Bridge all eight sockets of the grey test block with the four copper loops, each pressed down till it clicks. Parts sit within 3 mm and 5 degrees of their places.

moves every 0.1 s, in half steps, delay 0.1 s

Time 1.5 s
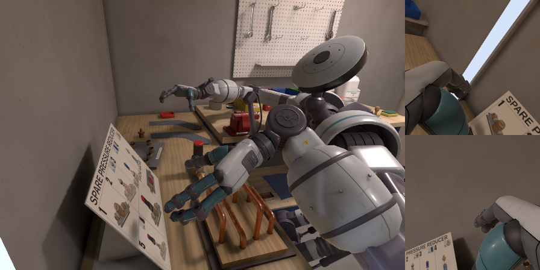C524 R473570497488535407407463498119t521486652i530630654m506630655e592584618 L493571345415549518515491598119t521513652i530370654m506370654e602602287

hold
R500498500 L500496500
R502490499e499508498 L500490500e497498502
R502478499e497510495 L502480499e493494504
R502470499e498504494 L502470499e493486504
R500464500e497496492 L502464499e495476503
R500454500e497490492 L500454500e495466503
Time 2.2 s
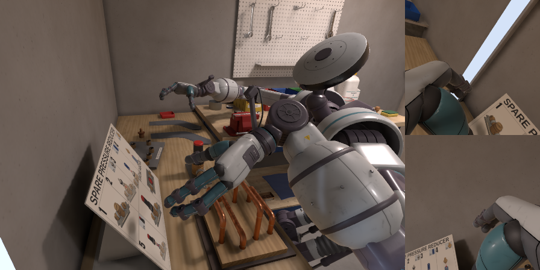C524 R474566497488535407407463498119t521486652i530630654m506630655e591585617 L493567345415549518515491598119t521513652i530370654m506370654e601601287

R500448500e496486491 L500448500e492460503
R500440500e496482491 L500440500e491452501
R500444500e496478491 L501444502e494454502
R500448500501500502500e497476492 L501450502501500502500e497456502
R500456500e500476493 L500458500e498464501
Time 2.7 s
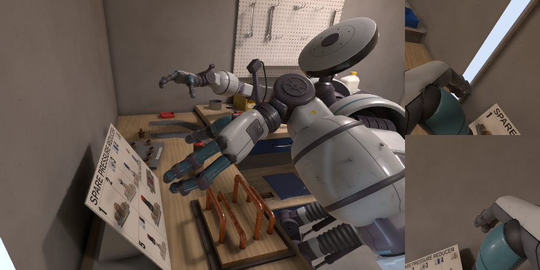C524 R474552497488535407407463498119t521486652i530630654m506630655e590580615 L493553345415549518516491598119t521513652i530370654m506370654e599590288

R500456500e498476494 L500458500e497464502
R500458500e498476494 L500458500e497464502
R500458500e500476493 L500458500e497466502
R500456500e500474493 L502456499e495464503
R500460500e500474493 L502460499e496468505
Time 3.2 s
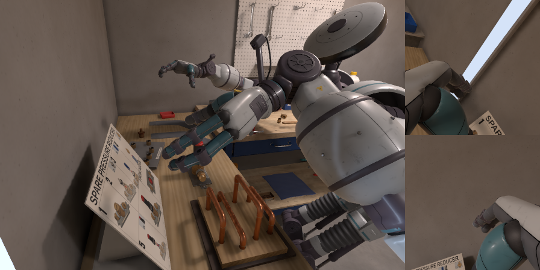C524 R474540497488535407408462498119t521486652i530630654m506630655e589574613 L493541345414548518516491598119t521513652i530370654m506370654e598580288

R502458499e500472493 L500456500e495466503
R500456500e500470493 L500456500e496466505
R500452500498500501500e499468491 L500452500e496464505
R502452499e501468490 L500454500498500501500e494466506
R502454499e501468490 L500454500e494468506
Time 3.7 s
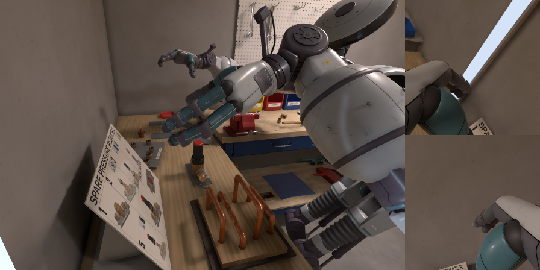C524 R474529497488535407408462498119t521486652i530630654m506630655e589567611 L493530345414548518516491598119t521513652i530370654m506370654e597571289

R502454499e501468490 L502454499e494468506
R500456500e502468489 L502456499e496472508
R500452500e502466489 L502454499e492472510
R500454500501500502500e503468486 L500456500e492474513
R502454499e504466485 L500454500e492474513
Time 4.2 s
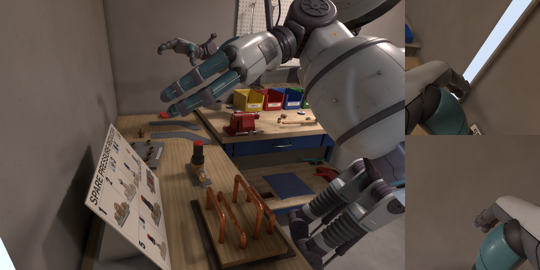C524 R474517497488534407408461498119t521486652i530630654m506630655e590558608 L493518345414548518516491598119t521513652i530370654m506370654e595563291

R500454500e506466484 L500454500e492478517
R501454502e507466481 L503456501e492480520
R500456500e506470479 L501456502e489484524
R500464500e506474477 L498462501e489490527
R497472499e508480473 L497470499e493496529
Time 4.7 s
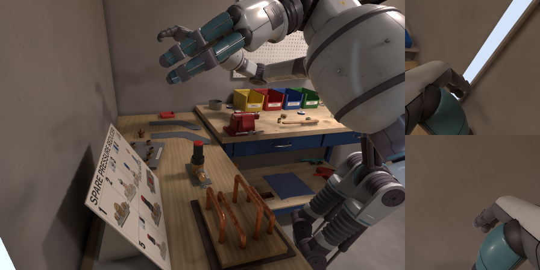C524 R474504497488534407408461498119t521486652i530630654m506630655e591550603 L494506345414548518516491598119t521513652i530370654m506370654e593557296

R497484499501500497500e510486472 L497480499e497502531
R496494501e505500475 L496492501501500497500e491514533
R494508499501500497500e499514481 L494504502e484524530
R494512499e496516491 Le486520519
L498498501
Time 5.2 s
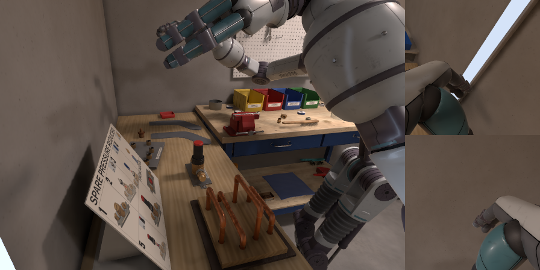C524 R474502497488535407407462497119t521486652i530630654m506630655e592548597 L493502345415549518516491598119t521513652i530370654m506370654e591560304

hold
hold
hold
B498500505
B495499517
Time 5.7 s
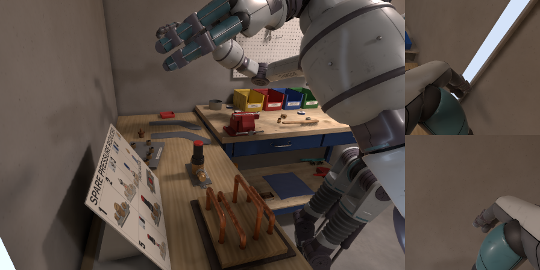C524 R474502497488535407407462497119t521486652i530630654m506630655e592549596 L493502345415549518516491598119t521513652i530370654m506370654e590561305

B490497531
R505494497500500500500 B485496545
B481495557
B478494567
B476493573
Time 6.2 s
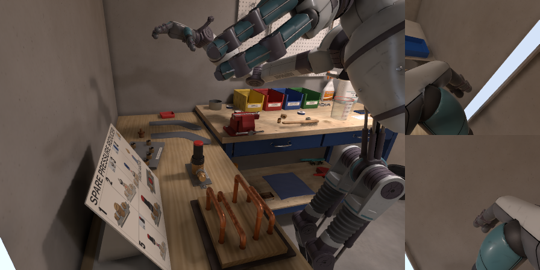C524 R474502475500535406408463486119t521486652i530630654m506630655e581549588 L512502327413549508504491600119t521514652i530370654m506370654e614561299

B475493577
B475492578
B475492576
B477493572
B479494565
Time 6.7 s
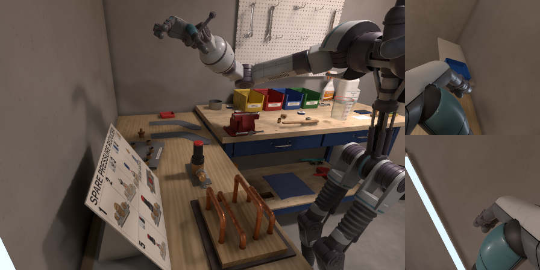C524 R488502429525535410415463462119t521486652i530630654m506630655e559549566 L564502296414549484477491597119t521514652i530370654m506370654e670561296

B482495555
B486497542
B491498529
B496499515
hold
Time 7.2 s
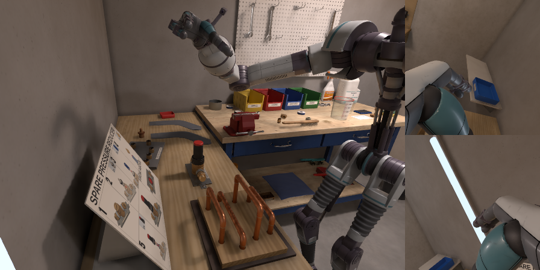C524 R504501400541535416424463447119t521486652i530630654m506630655e549549549 L603502284418548469460491591119t521514652i530370654m506370654e706561303

hold
hold
hold
hold
hold
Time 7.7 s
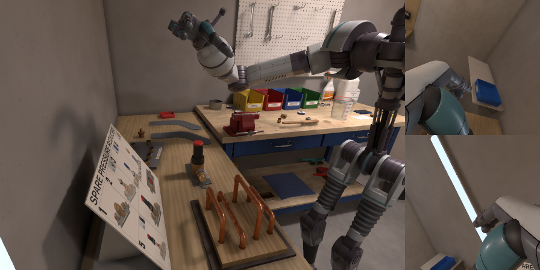C524 R504502399542535416424463447119t521486652i530630654m506630655e548549548 L603502283419549468459491591119t521514652i530370654m506370654e707561303

hold
hold
hold
hold
hold
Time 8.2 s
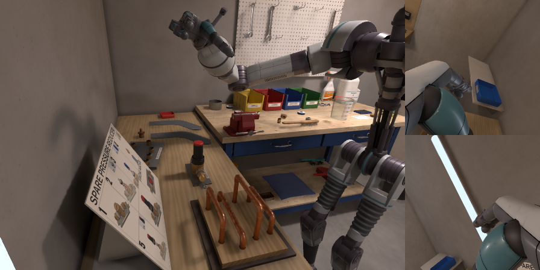C524 R504502399542535416424463447119t521486652i530630654m506630655e548549548 L603502283419549468459491591119t521514652i530370654m506370654e707561303

Li501500500
R500500500 L500500500i502500500m501500500
Li503500500m502500500
Lm503500500
hold
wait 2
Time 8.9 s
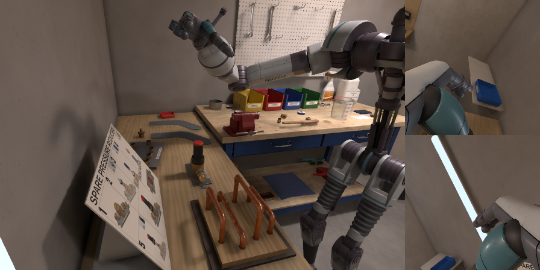C524 R504502399542535416424463447119t521486652i530630654m506630655e548549548 L604502283419549468459491591119t521514652i533371654m509370654e707561303

Li501500500
L495500503497502499500t500498501i501505501m500502500
L478500514493506500500t500495501i500509501m500506500
L459502529486512500500t500491501i500511500m500509500
L437502547478518500500t500489501i500510500m500511500e487500499
L424502555474522501500t500489501i500510500m500511500e483500499
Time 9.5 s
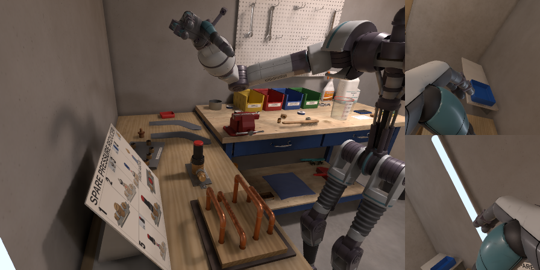C524 R504502399542535416424463447119t521486652i530630654m506630655e548549548 L598502287417547469464498593108t521508653i533382655m509377654e706561303

L416502561471524500500i500510500m500511500e476502499
L414502562469524501500i500511500m500511500e471506503
L412502563469526501500t500499498i500510500m500511500e466510503
L412502563469526501500t500495499i500511500m500511500e466512506
L412502563469526501500t500492499i500511500m500511500e464514507
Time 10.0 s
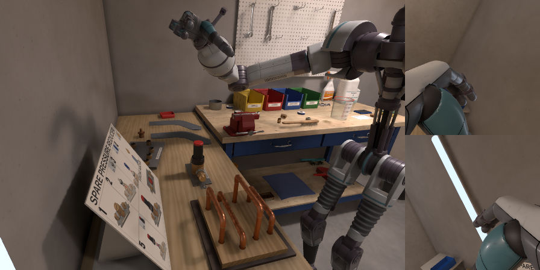C524 R504502399542535416424463447119t521486652i530630654m506630655e548549548 L576502303412540475484523596080t522497654i533398655m509395654e699561303

L412500563469526501500t500490500i500511500m500511500e462512508
L412504563469528501500t500489500i500511500m500511500e461512509
L411502561469528501500t500489500i500511500m500511500e459512508
L411502561469526501500t500489500i500507500m500511500e458510509
L413500560471526503500t500489500i500505500m500505500e456506510
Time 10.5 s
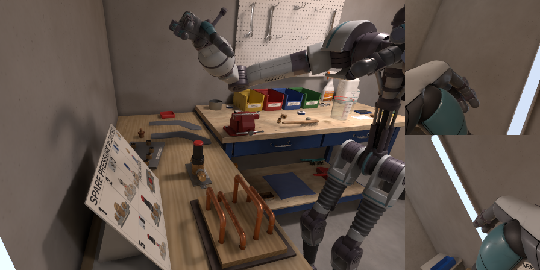C524 R504502399542535416424463447119t521486652i530630654m506630655e548549548 L553502320408535485505549587047t522482653i534415655m509412655e688564305

L414500562469526501500t500489500i500504500m500505500e456504510
L413502560471526500500t500489500m500504500e453502509
L411500561469526501500t500499500m500502500e451498509
L411502561469528501500t500490498i499506499m500507498e451494509
L411502561469528501500t500498500i501500500m500501500e448492508
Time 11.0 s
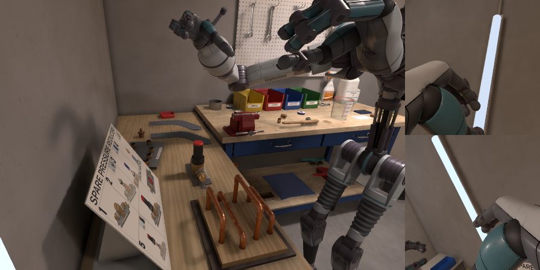C524 R504501399542535416424463447119t521486652i530630654m506630655e548549548 L530502336406533496521570568029t522469653i533421655m509420655e675564307

L412500559471526500500t500496500i500499500e445486508
L413500560471526500500t500495499i500501499m500501499e443480509
L416504561470526498500t500501500i500499500m500499500e447474507
L425518564469526497500t499500500i500498500m500498500e452470503
L444536564470522491500i500498501m500498501e466470499
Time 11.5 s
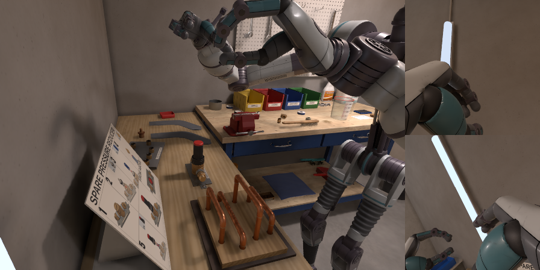C524 R504501399542535416424463447119t521486652i530630654m506630655e548549548 L508503353407535508535585541021t522464652i533422654m509422654e661560310

L478562560476514485500e488476493
L511578553482508481500e511482488
L537590541489502476500e529492486
L550590532492498477500e533500485
L555588528494494477500e536502488
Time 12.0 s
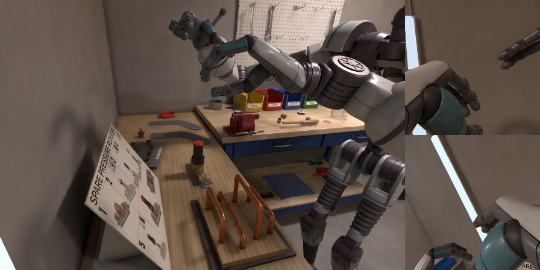C524 R504502399542535416424463447119t521486652i530630654m506630655e548549548 L508522367414550508550583523023t521464653i533420655m509420654e659556308

L554596527494494477500e531506492
L552588528494494477500e527506494
L552594528493494476500e522510497
L553590529493494476500e519512499
L555590528493494476500e517512501
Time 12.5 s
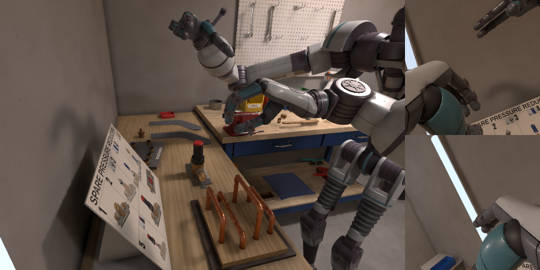C524 R504502399542535416424463447119t521486652i530630654m506630655e548549548 L522546373425566500564574521023t521464653i533421655m509420654e667558306

L555592528493494476500e512516504
L552592528493494476500e512520507
L550592529494494477500e508522509
L550590529494494477500e505522511
L550592529494494477500e503526512
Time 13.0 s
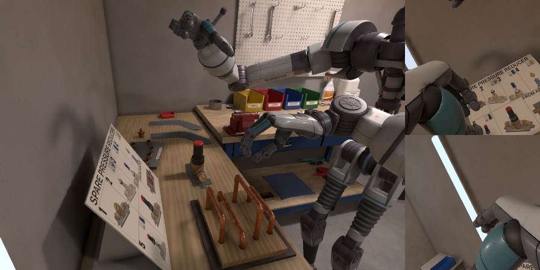C524 R504501399542535416424462447119t521486652i530630654m506630655e548549548 L536570380439579493577561522023t521464653i533421655m509420654e671563308

L543586524494494480500e500528514
L524580515494496484500
L503568505497498488500
L490552499
L487536499
